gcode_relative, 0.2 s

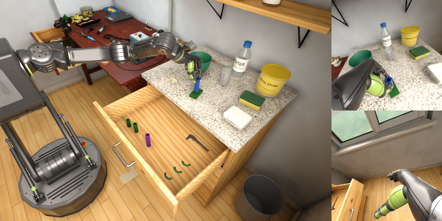R 559 -85 371, 4 77 -64, 93 -27 -26, 96, tips 15 -12 123, 21 106 124, 4 106 125, -13 107 122, -28 104 102. L 467 706 280, 41 7 -91, 16 -99 0, 8, tips 15 -30 124, 15 -63 125, 7 -45 63, -10 -43 56, -22 -42 51. Camera 880 182 766, -53 44 -73, 64 77 0

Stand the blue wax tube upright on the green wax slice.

T2 G91 G1 X0.2 Y0.3 Z-2.1 A0.0 B0.0 C0.0 S0.0
